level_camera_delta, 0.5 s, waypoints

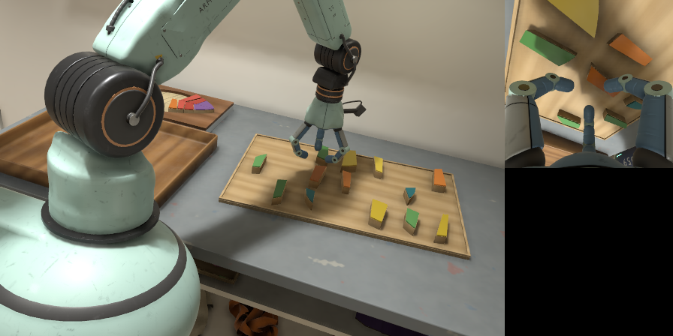R 206 543 984, -1 100 0, -19 0 -98, 48, tips 0 -32 133, 28 16 132, -28 16 133. Base. Camera 600, 5 51 86, 100 -10 0

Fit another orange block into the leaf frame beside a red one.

R512518492500513499499t500500500i500500500m500500500 B500500500
